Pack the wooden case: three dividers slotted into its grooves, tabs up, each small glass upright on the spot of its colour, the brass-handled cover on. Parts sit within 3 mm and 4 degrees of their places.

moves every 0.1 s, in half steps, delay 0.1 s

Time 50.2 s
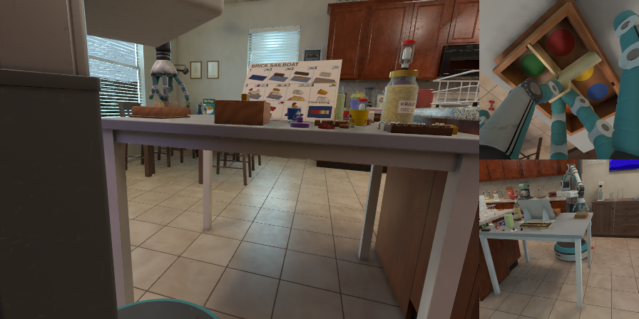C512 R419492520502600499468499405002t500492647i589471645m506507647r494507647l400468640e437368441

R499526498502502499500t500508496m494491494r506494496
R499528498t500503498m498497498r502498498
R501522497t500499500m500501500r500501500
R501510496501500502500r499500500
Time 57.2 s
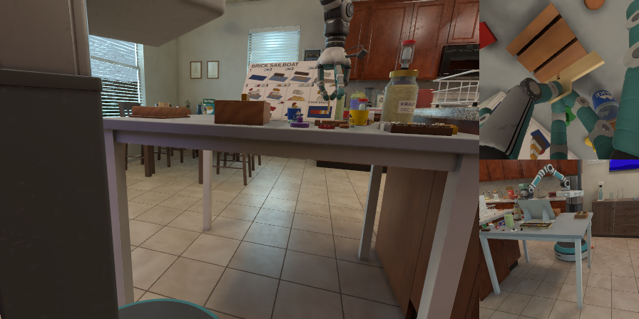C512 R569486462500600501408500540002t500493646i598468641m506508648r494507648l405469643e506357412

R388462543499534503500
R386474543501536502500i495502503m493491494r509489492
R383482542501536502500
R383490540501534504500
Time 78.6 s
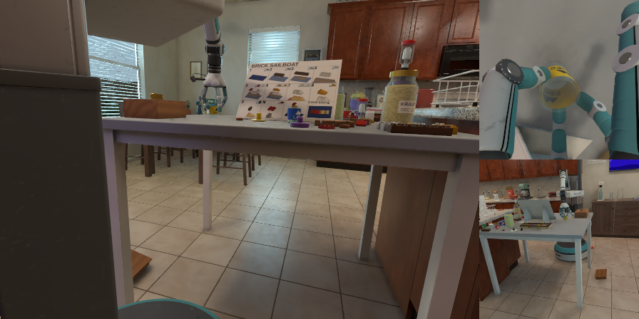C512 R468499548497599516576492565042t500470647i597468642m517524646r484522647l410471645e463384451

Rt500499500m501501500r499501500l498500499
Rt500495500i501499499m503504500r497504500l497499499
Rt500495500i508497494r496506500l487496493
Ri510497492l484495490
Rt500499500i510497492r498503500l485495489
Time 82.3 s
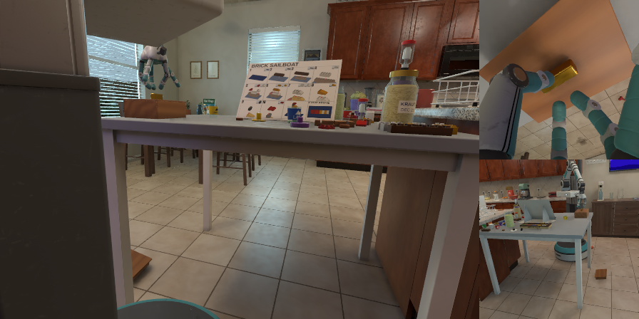C512 R414482506500600500404500529029t500477646i612463629m513518647r487518647l388464629e437355430

hold
R502498499500498500500
hold
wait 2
R503512497501502502500
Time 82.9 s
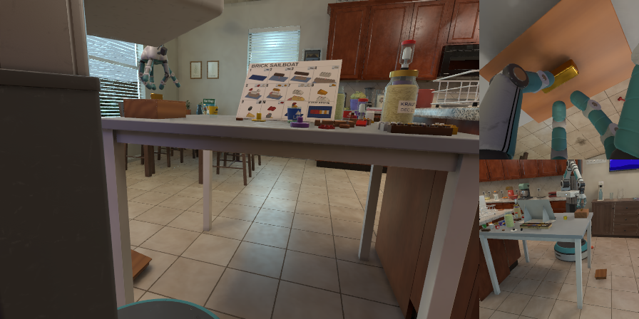C512 R414482506500600500404500528029t500477646i612463629m513518647r487518647l388464629e437355430

R504524499t500501500m499499500r501498500
R502532499t500504500m497496500r503496500
R501530497
R501524497t500504500m497496500r503496500
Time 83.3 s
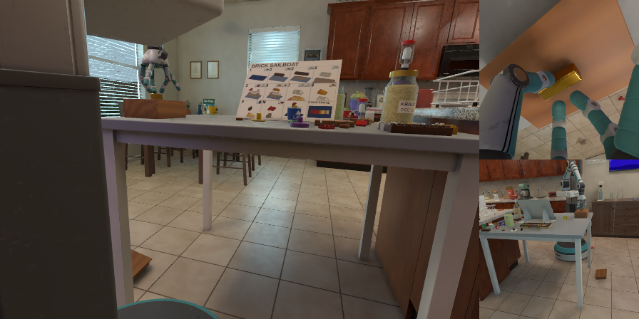C512 R414487506500600500404500529027t500478646i612463629m512518647r488517647l388464629e436357432

R501516497t500504500m497496500r503495500
Rt500504501m497496500r503495500
R499500498t500501500m497495500r500499499
Rt500511494i498501502m495492495r506491494l502501502
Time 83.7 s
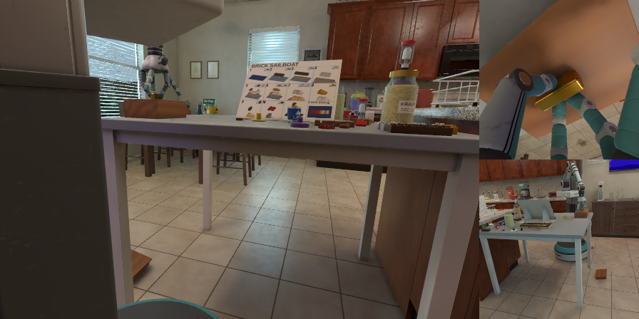C512 R414491506500600500404500529018t500482647i612463629m509514647r490513648l388464629e436359434

Rt500522484i495502505m489484487r512483486l505502505
Rt500530477i494502505m485478480r516477481l506502505
Ri494502505m487479482r514478482l506502505
R501496497t500528479i494502505m488478483l506502505
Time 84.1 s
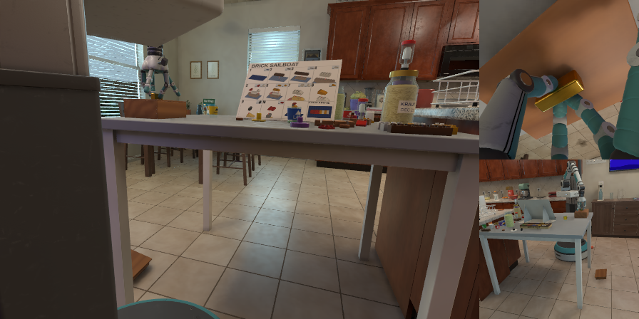C512 R414491506500600500404500529013t500484646i609464633m506512646r493512646l391465633e436359434

Ri494502505r513477483l506502505
Ri494502505l506502504
Rr512477483l506502504
hold
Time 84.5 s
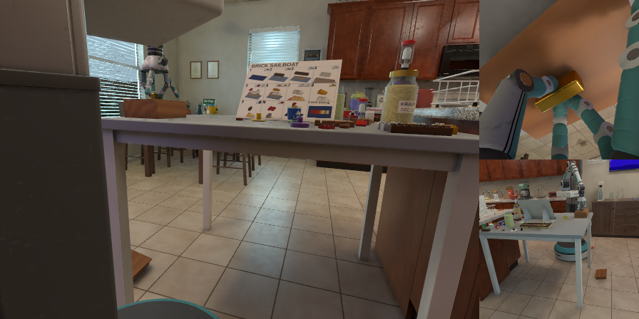C512 R414491506500600500404500529012t500484645i601467639m506512646r493512646l399468639e436359434

R499494498m489478483l506502503
hold
Rm489477483l505501503
Rr511477483l505501503
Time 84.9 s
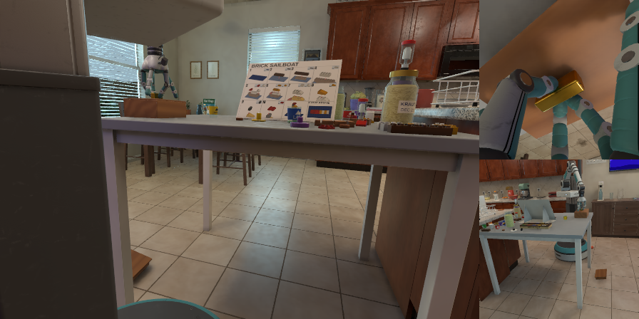C512 R414491506500600500404500529012t500484645i600467640m506512646r493512646l405469642e436359434

hold
R501490497
R503476497
R519464489
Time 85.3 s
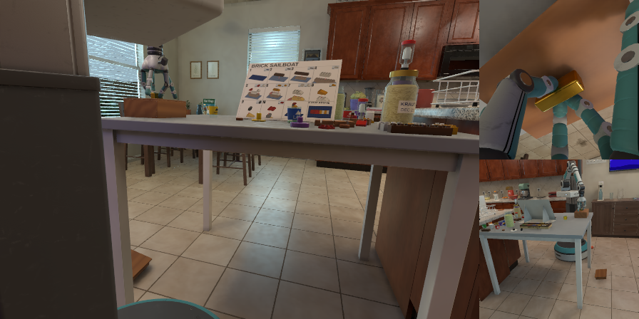C512 R414490506500600500404500529012t500484645i600467640m506512646r493512646l409470645e436358433

R542460476m490477483r510476483l500500499
R564468466
R578484461
R583498459m491476483l501500500
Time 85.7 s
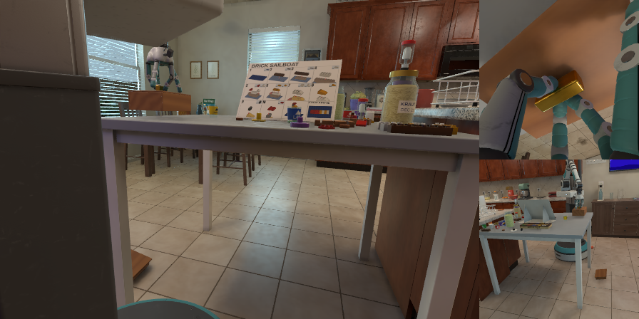C512 R422483502500600500404499529012t500484645i600467640m506512646r493511646l410471645e441352428

R584504457
R584504457
R584504457499502498500
R584502457r509476483
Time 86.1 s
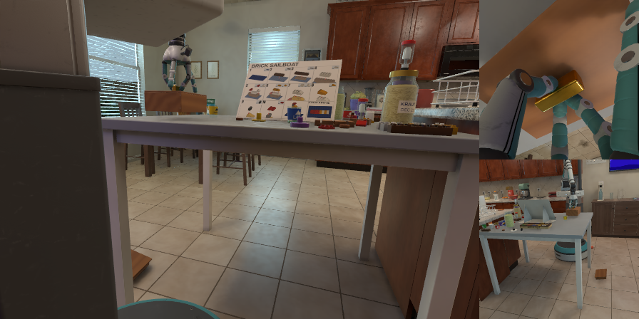C512 R441484494499600500404499529012t500484646i600467640m507511646r493511646l411471645e449347424

R584500457
R584496457
R584496457
R582498458
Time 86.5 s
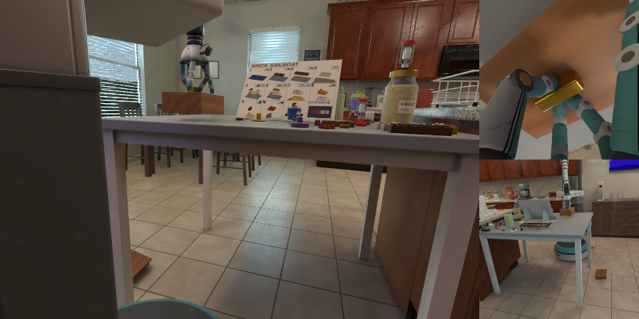C512 R459485485500600500404499530012t500484646i600467640m507511646r493511646l411471645e457343419

R577498460m492476483r508476484
R562498467
R542500476
R522500486
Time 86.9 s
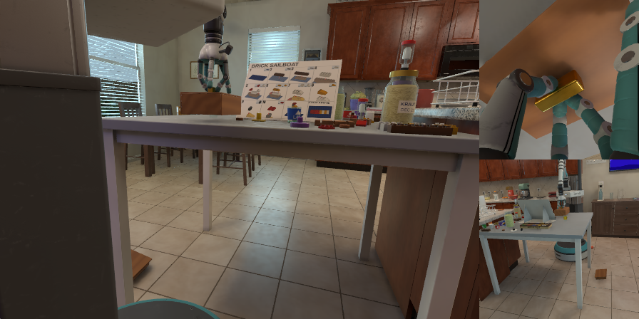C512 R477485476500600500404499530012t500484646i600467640m507511646r493511646l411471645e465341415

R508498493
hold
Rm493476483r507476484
hold
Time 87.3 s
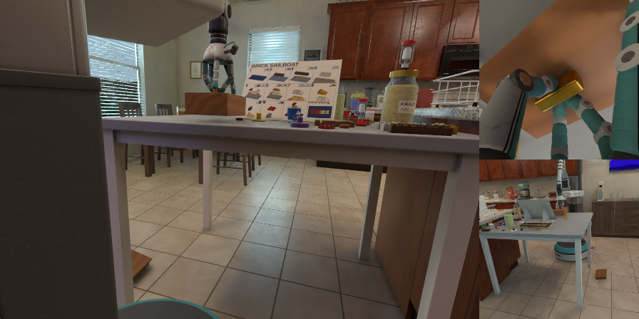C512 R479485475500600500404500530012t500484646i600467640m507511646r493511646l411471645e466341415

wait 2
R499498496
hold
Rm494476484r506476485
R499496498
hold
R499498496
R495500485
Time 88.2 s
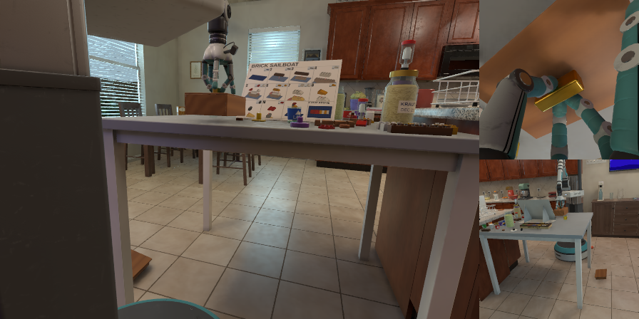C512 R479486475500600500404500530012t500484646i600467640m507511645r493511646l411471645e465341415

R491504474503500501500
R491512474t500529478m495476484r505476485
R494520479502500499500
R495520487
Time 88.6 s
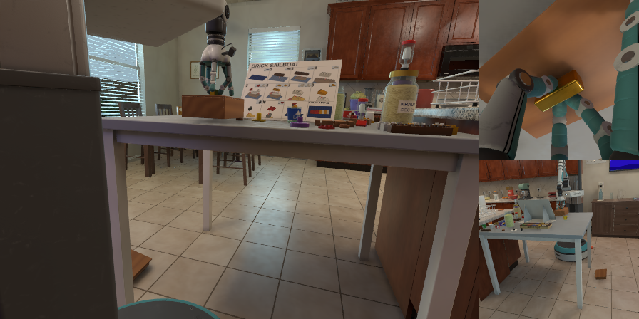C512 R477488471500600501405499530012t500484646i600467640m507511645r493511646l411471645e465341414

R498514494t500523485m492483489r507483490
R499506498t500508496m499493497r501493497
R501500497t500499500m501500500r499500500
Rm501500500r499500500
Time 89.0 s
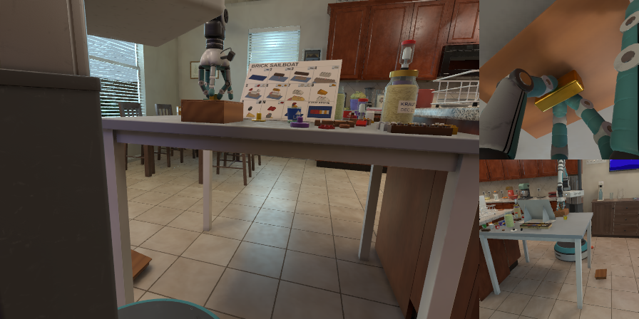C512 R477491470500600501404500530014t500483646i600467640m507512646r493512646l411471645e465342416

Rt500500499m501500500r499501500
Rt500500499m501501499
Rt500498499i501500499m503503499r498502499l498500499
Rt500495500i505498496m505506500r495506500l491497496
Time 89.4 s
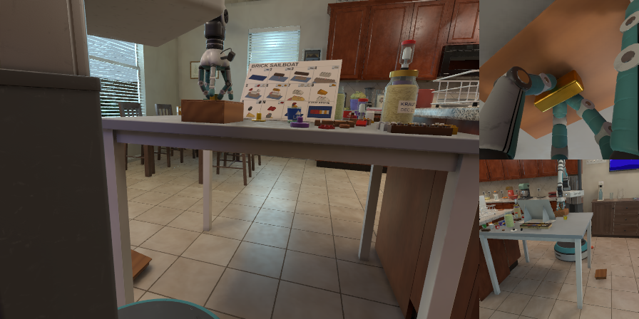C512 R477491470500600501404500530018t500481646i600468640m508514645r491513646l411471645e465342416

Rt500494501i509497493m506506501r494507500l487496493
Rt500496501i509497493m504504501r496504501l484495490
Rt500500501i506498495l487496491
Ri505499496l489497491
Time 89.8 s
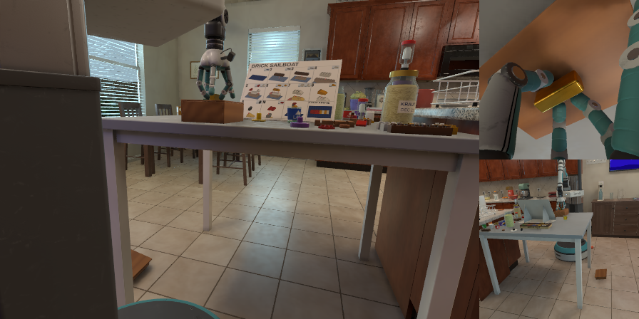C512 R477491470500600501404500530031t500475646i606465635m513519646r487519646l397466637e465342416

Ri506498494l493498494
R499498498
hold
R499496498i502499498
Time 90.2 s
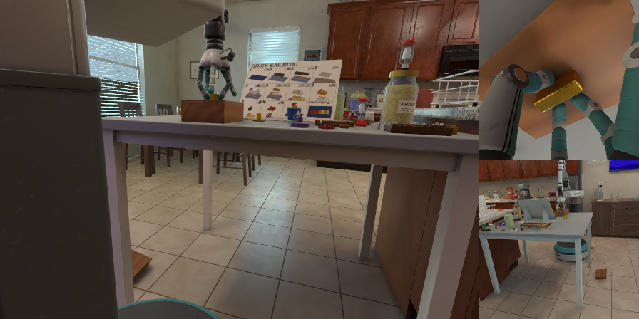C512 R477491470500600501404500530030t500477647i609464633m513519646r486519647l388464630e465342416

R499486498i502499498
R499472496t500498500m501501500r499501500
R490462495500502500500t500495500i504499496m503504500r497504500l499500499
R475458496500506500500t500492500m505507500r495507500
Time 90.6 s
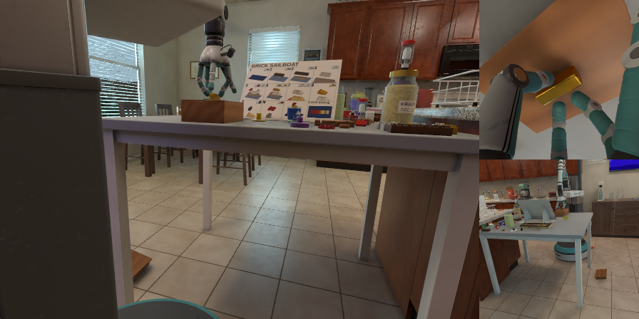C512 R476487470500600501405500530032t500476647i608464633m514519646r486519647l388464630e465341414

R443460495500514500500t500490500m507509501r494509500
R411464494498518501500t500489499m507510500r493510500
R390472495494520502500t500488500m507510500r493510500
R381482500494522502500t500488500m507510500r493510500
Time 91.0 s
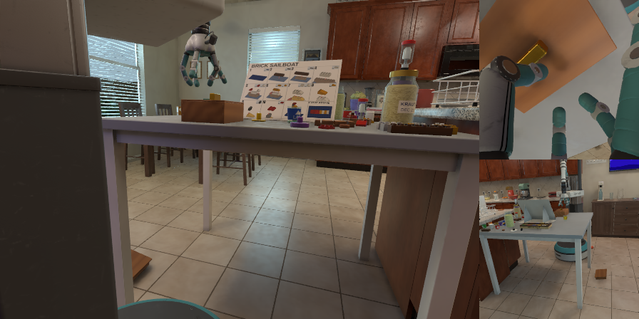C512 R462479470500600500408500540055t500464646i609464633m521529647r479528646l387464629e459337407

R378492504492522501500t500488500m507510500r493510500
R378500504492520501500t500489500m507510500r493510500
R377506506492520503500t500489500m507510500r493510500
R377508506491520503500t500489500m507510500r493510500
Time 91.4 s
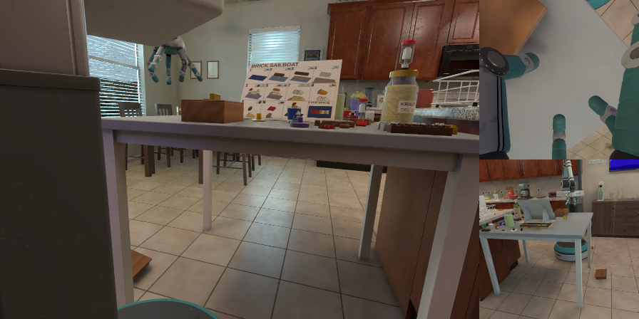C512 R435478470500600495416503554083t500450647i609465633m529540647r471540647l387464629e449337408

R377510506490520502500t500489500m507510500r492510500
R377510508490518502500t500488500m507510500r492510500
R379510507490518502500t500488500m507510500r493510500
R379510505490520502500t500488500m507510500r493510500
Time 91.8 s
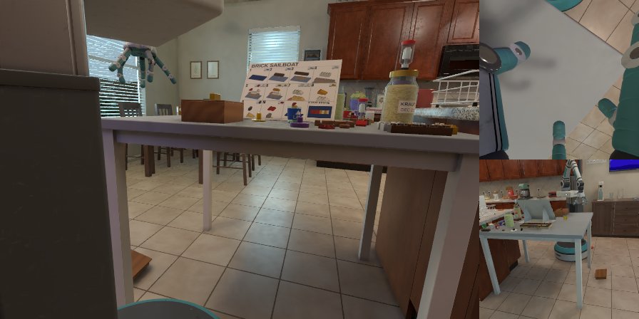C512 R408480472499599488425508565112t500436647i609465633m537552647r462551647l387464629e437342415

R377510506492520501500t500489500m507509500r493510500
R377510508492518501500t500489500m507509500r493510500
R377510508491518499500t500488500m507509500r493509500
R379510507491518499500t500489500m507510500r493509500
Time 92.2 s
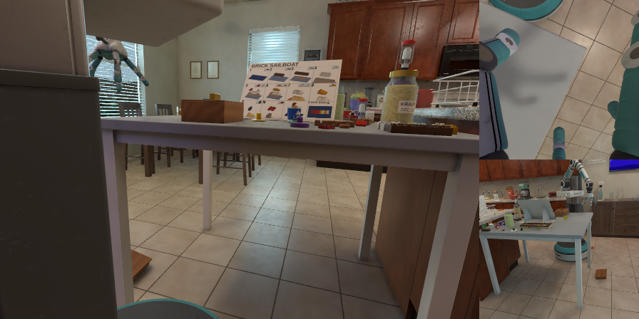C512 R381483474498598481435513575140t500421647i609465633m545563647r454563647l387464629e425351420

R379510507494518500500m506508499r494508499
R384508508496518499500t500495500m504505500
R396508506497518499500m502502500
R412506504497514499500
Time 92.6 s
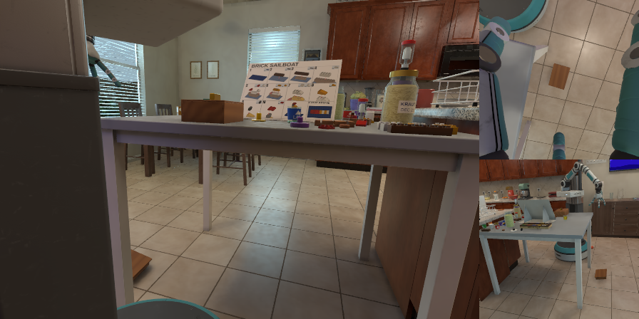C512 R355485475497597477446518582158t500411647i609465633m553573646r447572646l387464629e411363425

R439504503500510500500
R465502502500506500500
R485498501
hold
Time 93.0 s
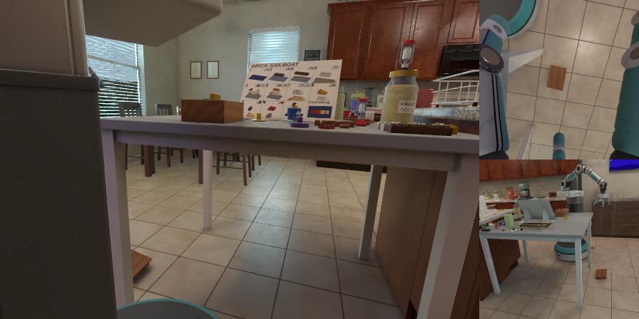C512 R343486476497597476452520585158t500410647i609465633m553573647r447572646l387464629e404371426

R502498499
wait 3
R504498501
R506498500
hold
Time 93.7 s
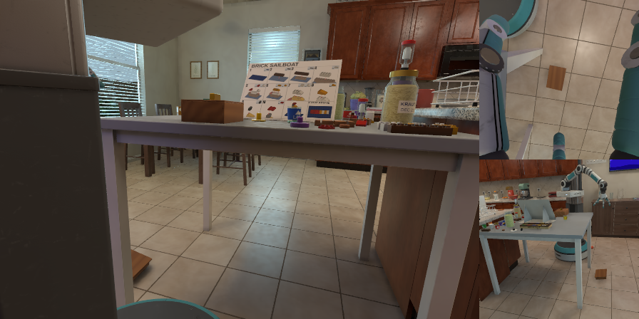C512 R343486476497597476452520585158t500410647i609465633m553573647r447572646l387464629e404372426

hold
hold
R515498501499508498500t500503500m498497500r503496501
R532494501501516496500t500507500m496494500r505494501
R560490502500530494500t500510500m494492500r506491500
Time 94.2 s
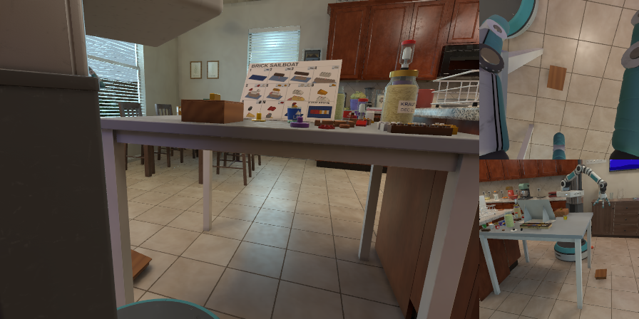C512 R344486476497597476454520586158t500411647i609465633m553572647r448572646l387464629e404371426

R585484501501542491500t500511500m494492500r507491500
R607482502502554487500t500509499m494492499r506492499
R620480503503562484500t500506500m494491500r506492500
R625480504503564484500t500505500m494491500r506492500
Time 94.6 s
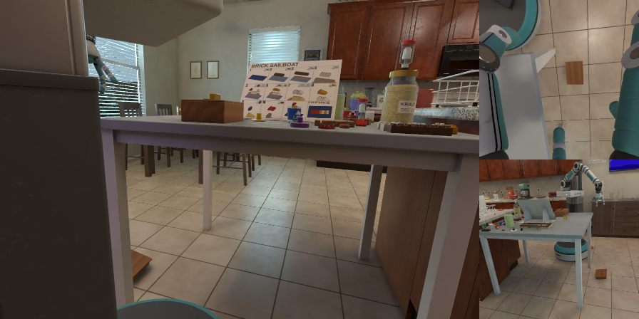C512 R364483477497598478490521597133t500425647i609465633m544561647r457560647l387464629e417358424

R624480502505564485500t500506500m493491500r507491500
R624480502506564487500t500507500m493491500r507491500
R624480502506566487500t500508500m493491500r507491500
R624480502508566487500t500508500m493491500r507491500
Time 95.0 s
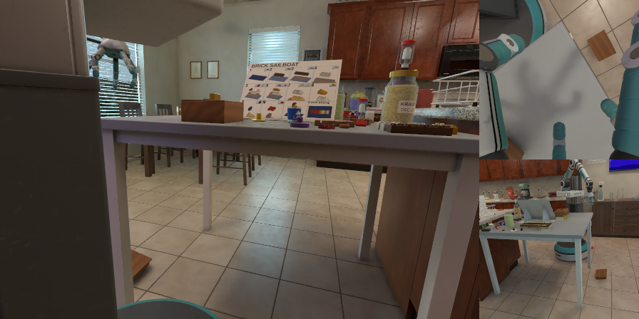C512 R388479478497598483533517593114t500431647i609465633m537551647r463551647l387464629e427350421

R622480503509564488500t500508500m493491500r507490500
R622480503507564489500t500508500m493491500r506491500
R624480502507566491500t500508500m497496500r503496500
R624480502507566491500t500509500m497496500r502497500
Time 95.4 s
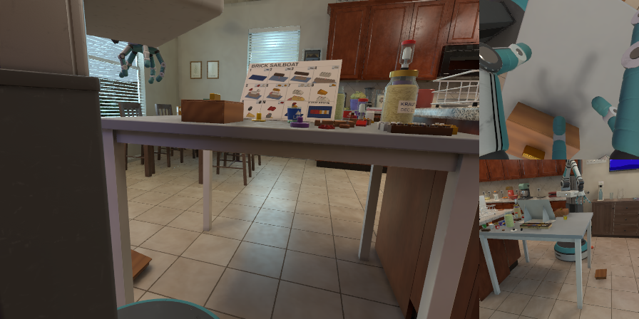C512 R415475479498599490575509565091t500441647i609465633m530541647r471540647l387464629e440342415

R623480500508564493500t500510500
R622480503508564493500t500503499m498497499r502497499
R622480503507566495500t500512497i502500498m493489497r507489497l504501503
R620480503505566496500t500502500i504499496m500499500r500499500l500499500
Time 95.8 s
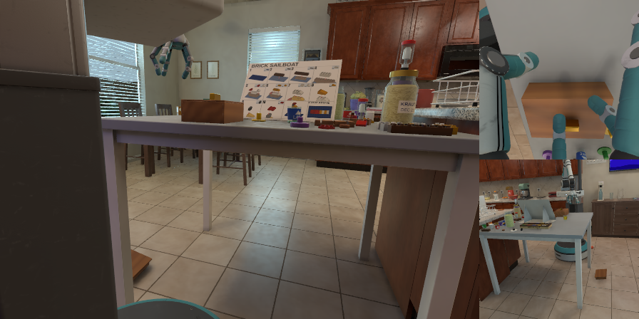C512 R442471480499600496598502522078t500451647i609465633m527538647r473538647l387464629e451338409

R616482503503562497500t500505500i504499497m498498500r502498500l500500501
R599484503503552497500t500498501i506498494m503505501r497505501l498499499
R579486501501542497500i504499496
R551490501501528497500i502499498
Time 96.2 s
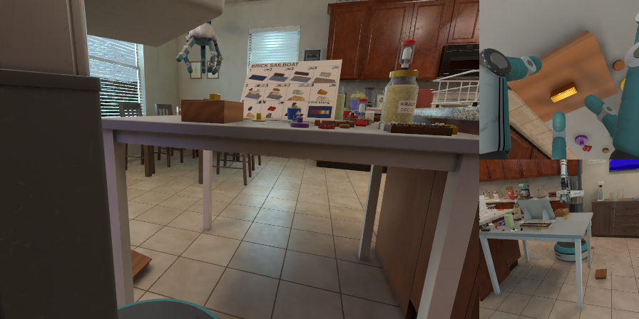C512 R467468481499600500597501476070t500456646i611464631m525534646r475534646l387463629e459336406

R530494500501516497500
R514496497
R503498497500502500500
hold
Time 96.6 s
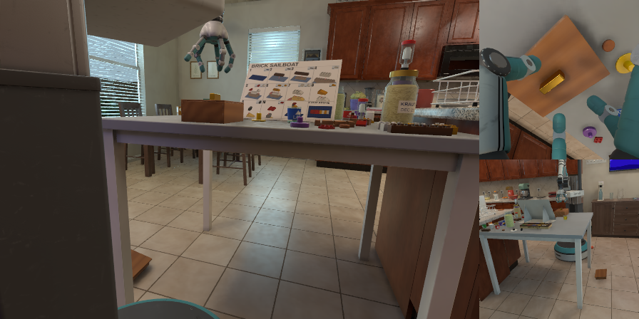C512 R475467481500600500592500461075t500454646i613463629m526537646r474537646l387463629e462336406

R499498498
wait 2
R499498496
R496498495
hold
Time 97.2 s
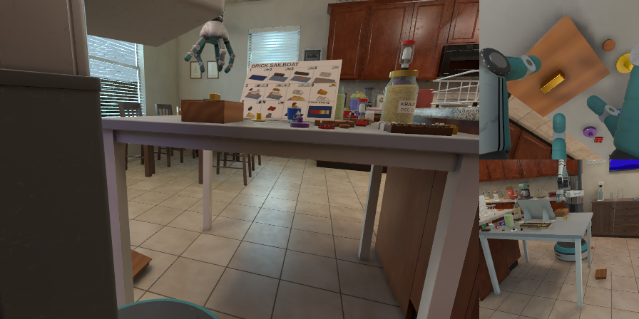C512 R475467481500600500592500461075t500454646i613463629m526537646r474537646l387463629e462336406

hold
hold
R501498497 B499503501
B495510504
B490520509
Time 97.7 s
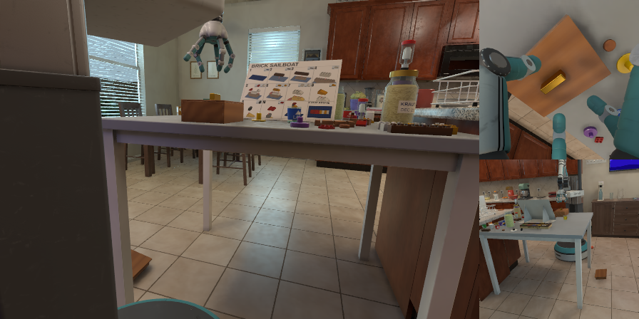C512 R474467482500600500592500461075t500454646i613463629m527537646r474537646l387463629e460336407

B486529513
B483535516
B481539518
B481539518
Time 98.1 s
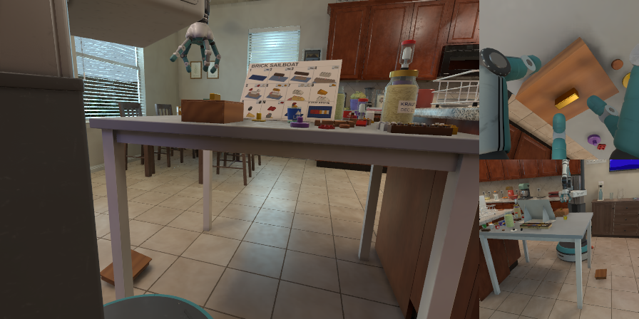C512 R458467488500600500594500465075t500454646i613463629m527537646r474537646l387463629e448336412

B483535516
B486528513
B490519510
B495509505
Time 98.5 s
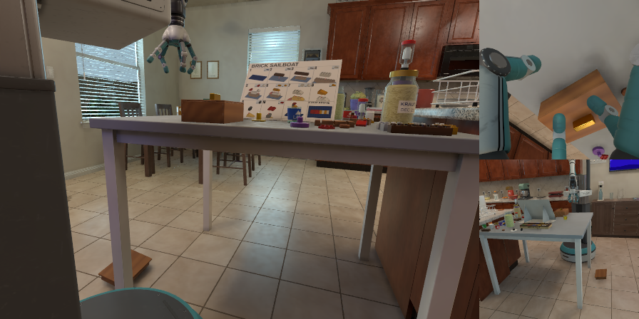C512 R435467497500600500595500470075t500454646i613463629m527537646r474537646l387463629e428336420

hold
hold
hold
hold
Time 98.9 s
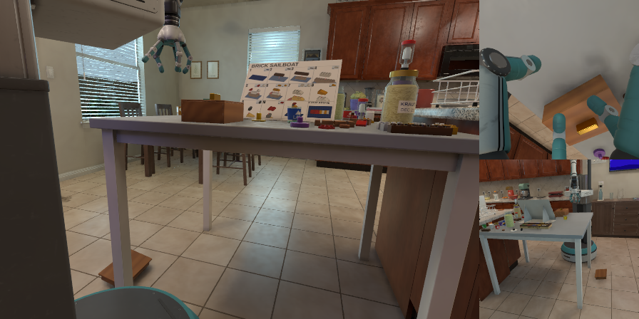C512 R434466497500600500595500470075t500454646i613463629m527537646r474537646l387463629e428336420

hold
hold
hold
hold
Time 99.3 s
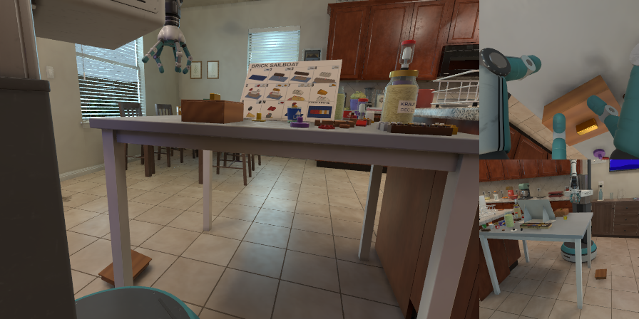C512 R433467497500600500595500470075t500454646i613463629m527537646r474537646l387463629e427336421

B499501500
B498504500
B495508500
B493513500
B490517500
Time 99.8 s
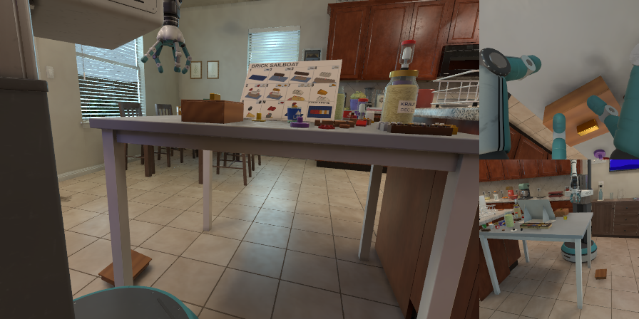C512 R431467498500600500595500470075t500454646i613463629m527537646r474537646l387463629e424336422

B488520500
B486524500
B484527500
B482530500
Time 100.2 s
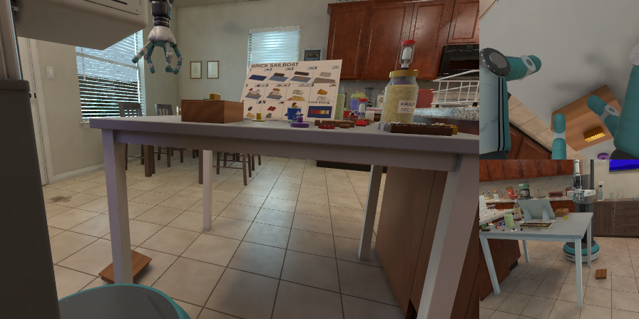C512 R422467500500600500595500470075t500454646i613463629m527537646r474537646l387463629e416336424

B481533500
B479536500
B477539500
B476541500
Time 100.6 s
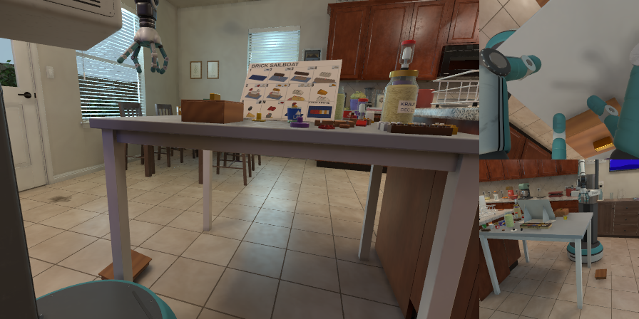C512 R406467505500600500595500470075t500454646i613463629m527537646r474537646l387463629e400336429

B475543500
B474544500
B473545500
B473546501
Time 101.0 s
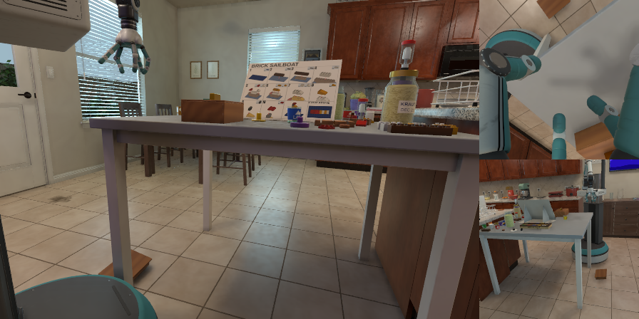C512 R385467511500600500595500470075t500454646i613463629m527537646r474537646l387463629e379336435

B473547501
B472548500
B472548500
B472547500
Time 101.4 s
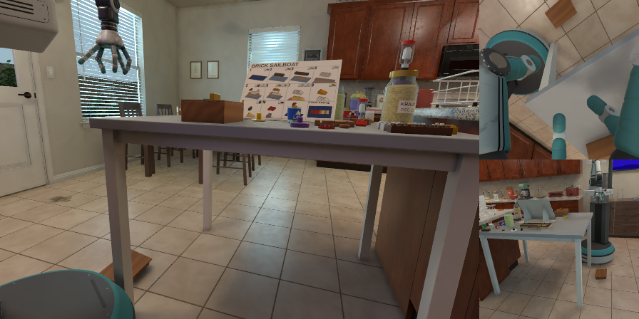C512 R359467519500600500595500470075t500454646i613463629m527537646r474537646l387463629e351336444

B473546500
B474545500
B475544500
B475542500
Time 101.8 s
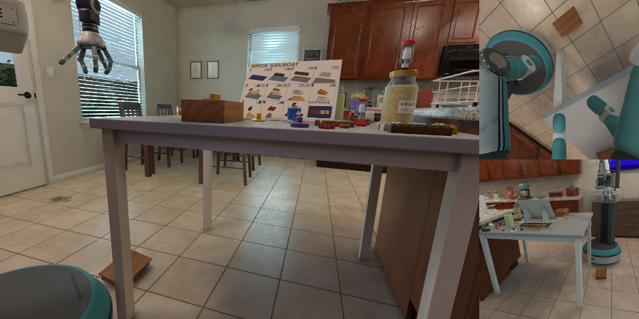C512 R340467525500600500595500470075t500454646i613463629m527537646r474537646l387463629e334336449

B476540500
B478537500
B480535500
B481532500
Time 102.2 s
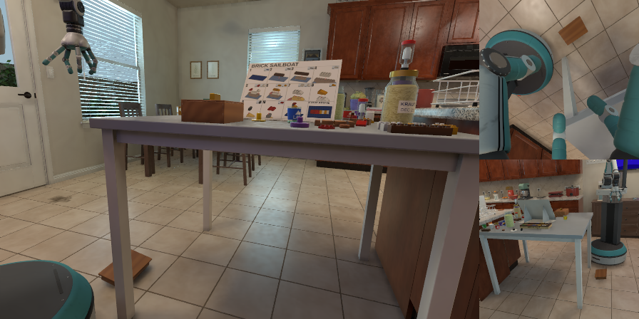C512 R320467531500600500595500470075t500454646i613463629m527537646r474537646l387463629e314336454

B483529500
B485526500
B487523500
B489519500
